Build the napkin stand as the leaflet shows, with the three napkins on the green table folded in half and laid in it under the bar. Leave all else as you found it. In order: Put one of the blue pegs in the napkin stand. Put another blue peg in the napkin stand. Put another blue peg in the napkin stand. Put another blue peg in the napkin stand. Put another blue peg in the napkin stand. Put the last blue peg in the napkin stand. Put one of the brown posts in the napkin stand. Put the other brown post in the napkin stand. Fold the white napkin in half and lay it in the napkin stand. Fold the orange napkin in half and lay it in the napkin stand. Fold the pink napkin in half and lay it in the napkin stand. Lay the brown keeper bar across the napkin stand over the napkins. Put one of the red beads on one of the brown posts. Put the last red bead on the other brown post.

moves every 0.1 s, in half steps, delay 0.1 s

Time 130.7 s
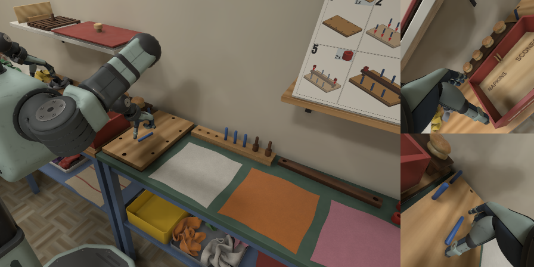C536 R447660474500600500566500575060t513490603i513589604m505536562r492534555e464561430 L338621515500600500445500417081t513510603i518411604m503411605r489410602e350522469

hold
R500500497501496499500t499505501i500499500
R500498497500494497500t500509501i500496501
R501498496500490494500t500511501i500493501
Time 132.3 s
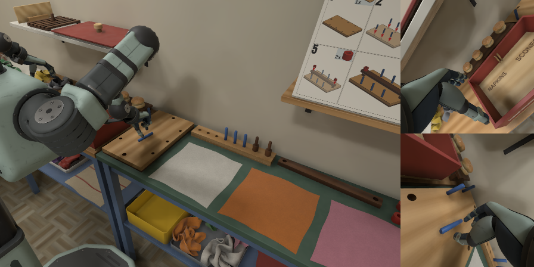C536 R447658472524597505518490598016t513518604i513558605m505536562r492534555e463556428 L338621515500600500445500417081t513510603i518411604m503411605r489410602e350522469

R499496493501476487500t499500500i500502500m500500501r500500501
R497496492500476489500t500498500m500500501
R499496493500476489500
R500496494500476489500
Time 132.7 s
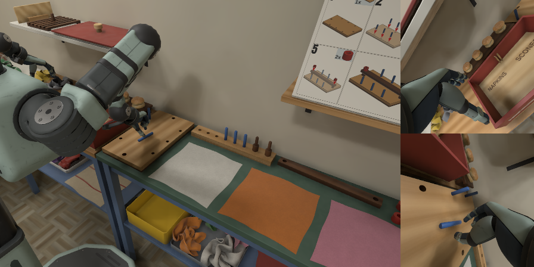C536 R447657471532594511499489599017t513518604i513560605m505536562r492534556e465555427 L338621515500600500445500417081t513510603i518411604m503411605r489410602e350522469

R499496493500476489500
R499496493500476489500
R499496493500474489500
R499496493500474489500
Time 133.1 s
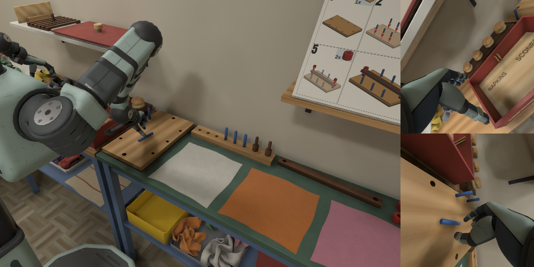C536 R447656471538591517479490597017t513518604i513560605m505536562r492534556e466552425 L338621515500600500445500417081t513510603i518411604m503411605r489410602e350522469

R500496492500476489500
R499496493499476487500
R499496493499476487500
R499498493500476489500
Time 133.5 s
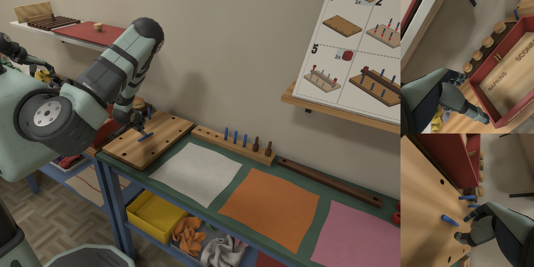C536 R447656470542587524460494592017t513518604i513560605m505536562r492534556e467550423 L338621515500600500445500417081t513510603i518411604m503411605r489410602e350522469

R500498494500476489500
R501496493501474487500
R500498492501474487500
R499504493503476489500e516512496
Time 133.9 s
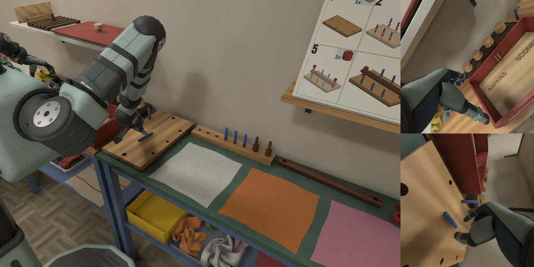C536 R447655469545583533443498582017t513518604i513560605m505536562r492534556e469549421 L338621515500600500445500417081t513510603i518411604m503411605r489410602e350522469

R500510494504478487500
R501516496507482487500
R500522494511484489500
R500520494510486490500
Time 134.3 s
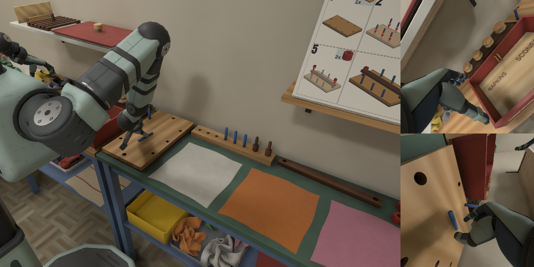C536 R446659469546577544431500573017t513518604i513560605m505536562r492534556e472555423 L338621515500600500445500417081t513510603i518411604m503411605r489410602e350522469

R501516496508488491500
R501514499507490493500
R500510497506492494500
R500506497504494496500
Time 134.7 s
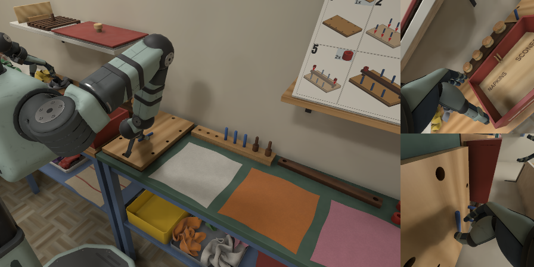C536 R447662469547572551426500567017t513518604i513560605m505536562r492534556e473561424 L338621515500600500445500417081t513510603i518411604m503411605r489410602e350522469

R501504496
hold
R500500497
hold
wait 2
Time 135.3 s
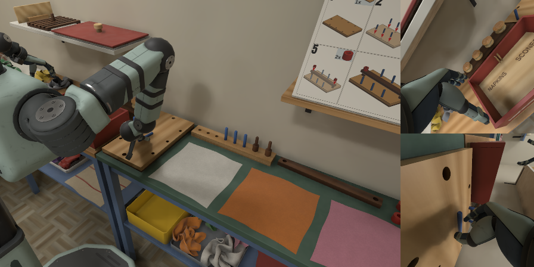C536 R447662469547571552425500566017t513518604i513560605m505536562r492534556e473563424 L338621515500600500445500417081t513510603i518411604m503411605r489410602e350522469

R496498499
R493496499
R490496499
R490498499
R490500499
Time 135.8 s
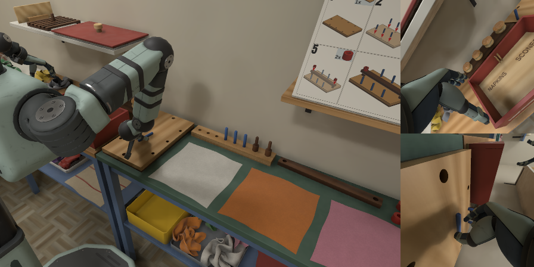C536 R445662469547571553425500566017t513518604i513560605m505536562r492534556e472562425 L338621515500600500445500417081t513510603i518411604m503411605r489410602e350522469

R490502499
R491502497
R494502497
R496504499e504510499
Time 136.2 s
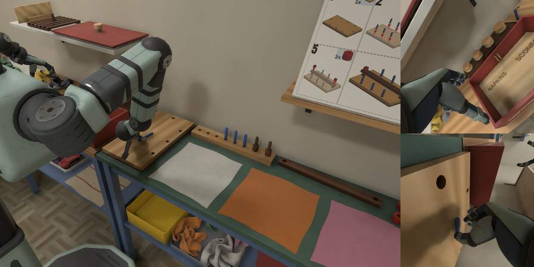C536 R443662469547571552425500566017t513518604i513560605m505536562r492534556e471563426 L338621515500600500445500417081t513510603i518411604m503411605r489410602e350522469

R499504499
R500506497
R500508497
R500508497
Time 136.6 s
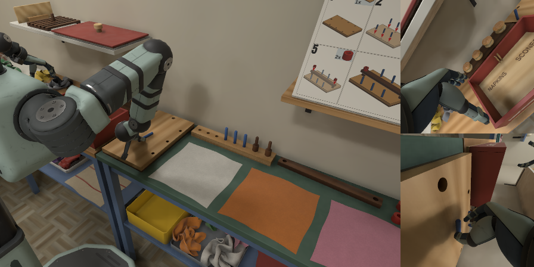C536 R442664469547571552425500566017t513518604i513560605m505536562r492534556e472565426 L338621515500600500445500417081t513510603i518411604m503411605r489410602e350522469

R501506496
R501504496
R500504497
hold
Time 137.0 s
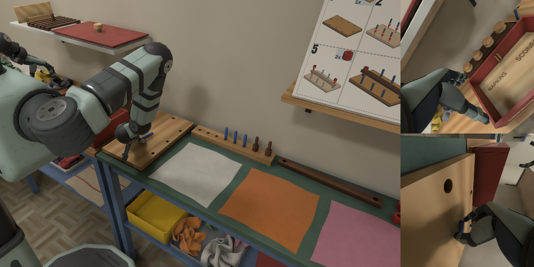C536 R442665469547571552425500566017t513518604i513560605m505536562r492534556e472566427 L338621515500600500445500417081t513510603i518411604m503411605r489410602e350522469

R500502497
R500500497
hold
Ri500501501
hold
Ri499501501
hold
R501500499t500503501i500496500
Rt500504500i500492499
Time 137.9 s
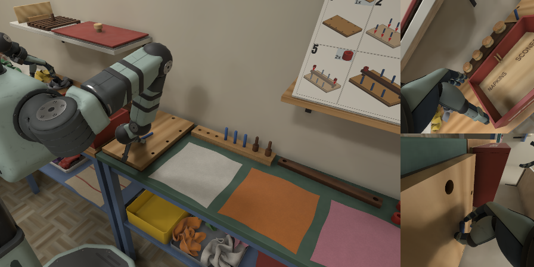C536 R442665469547571552425500566017t512518604i512560606m505536562r492534556e471567427 L338621515500600500445500417081t513510603i518411604m503411605r489410602e350522469

Rt501505500i501491499
Rt501506500i501493500
Ri501495500
Rt501505500i501494500
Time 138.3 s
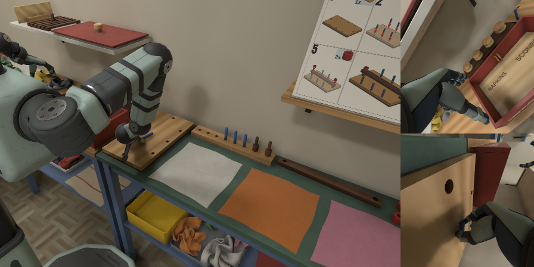C536 R442665469547571553425500566008t512524605i513552606m505536562r492534556e471567427 L338621515500600500445500417081t513510603i518411604m503411605r489410602e350522469

Rt500505500i501493500
Rt500506500i501493500
Rt500505500i501492499
Rt501504498i501493497
